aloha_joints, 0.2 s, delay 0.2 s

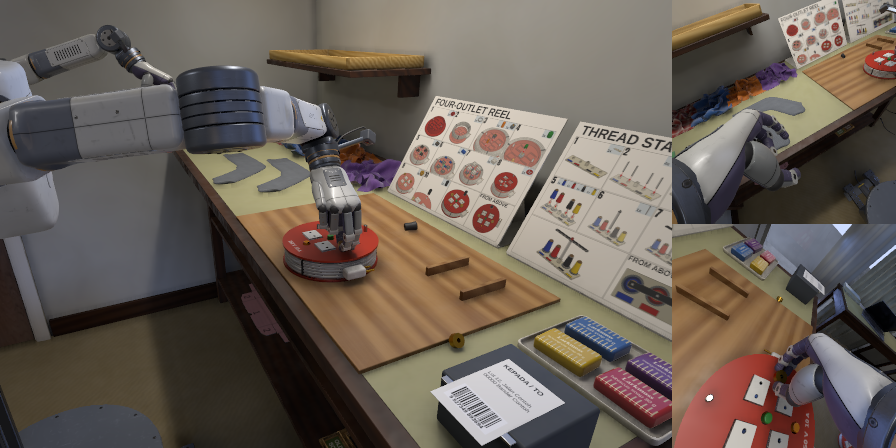R joints 102 41 -112 87 78 -106 144, 573 -339 871, 2 0 -100, -18 -98 0, 14, tips 14 31 124, 23 59 126, 6 60 125, -10 43 56, -22 41 51. L joints 70 96 -49 116 114 -68 16, 422 360 1030, -10 -36 -93, -97 23 2, 27, tips 15 -14 124, 21 -77 125, 6 -34 76, -9 -32 67, -20 -34 61. Torso joints 588. Base. Camera 162 -966 1225, 49 78 -39, 85 -53 0
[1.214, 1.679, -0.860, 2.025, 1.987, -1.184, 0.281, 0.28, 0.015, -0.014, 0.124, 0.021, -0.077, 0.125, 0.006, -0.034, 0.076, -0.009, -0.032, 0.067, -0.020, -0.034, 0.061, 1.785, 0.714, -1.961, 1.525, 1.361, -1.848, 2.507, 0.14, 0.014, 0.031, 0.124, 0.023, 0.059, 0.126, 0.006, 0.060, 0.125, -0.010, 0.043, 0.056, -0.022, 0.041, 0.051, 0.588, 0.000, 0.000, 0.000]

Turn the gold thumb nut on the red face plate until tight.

[1.213, 1.680, -0.861, 2.025, 1.988, -1.182, 0.279, 0.28, 0.015, -0.014, 0.124, 0.021, -0.077, 0.125, 0.006, -0.034, 0.077, -0.009, -0.032, 0.067, -0.019, -0.034, 0.062, 1.812, 0.611, -2.057, 1.318, 1.617, -1.894, 2.748, 0.00, 0.017, 0.045, 0.120, 0.022, 0.051, 0.123, 0.005, 0.054, 0.122, -0.011, 0.043, 0.055, -0.022, 0.041, 0.051, 0.589, 0.000, 0.000, 0.000]
